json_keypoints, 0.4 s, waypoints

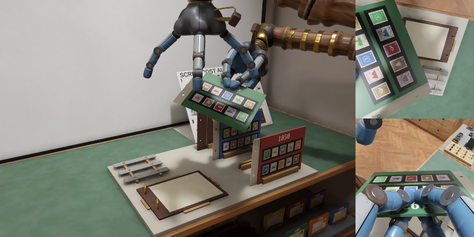R 540 -59 298, -39 81 -43, 88 19 -44, 4, tips 0 -12 177, 11 -1 177, -1 12 177, -12 1 177. L 520 57 342, 0 0 -100, -82 57 0, 195, tips 0 134 161, 134 0 164, 0 -134 163, -134 0 164. Base. Camera -116 474 506, 82 -45 -34, -49 -87 -2
{"right": {"points": [587.1, -156.9, 350.0, 529.6, -61.6, 303.6, 550.6, -57.0, 293.2], "thumb": [0.0, -11.8, 176.8], "index": [11.0, -1.4, 176.8], "middle": [-0.9, 11.7, 177.1], "ring": [-11.8, 1.3, 177.1]}, "left": {"points": [520.5, 57.4, 461.6, 432.3, 118.9, 341.4, 608.6, -4.8, 341.8], "thumb": [0.0, 134.1, 161.4], "index": [134.0, 0.0, 163.6], "middle": [-0.1, -134.5, 163.4], "ring": [-134.0, 0.0, 163.6]}, "base": [0.0, 0.0, 0.000]}

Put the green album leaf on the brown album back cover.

{"right": {"points": [575.3, -141.0, 321.6, 529.9, -31.5, 300.5, 546.1, -28.8, 289.1], "thumb": [-1.0, 14.2, 157.0], "index": [-25.0, 6.6, 146.8], "middle": [2.8, -27.2, 144.3], "ring": [27.2, -5.7, 144.2]}, "left": {"points": [520.5, 57.4, 461.6, 432.4, 119.1, 341.5, 608.5, -5.0, 341.8], "thumb": [0.0, 134.0, 161.5], "index": [135.2, 0.0, 163.7], "middle": [0.0, -135.2, 163.7], "ring": [-135.2, 0.0, 163.7]}, "base": [0.0, -0.2, 0.000]}
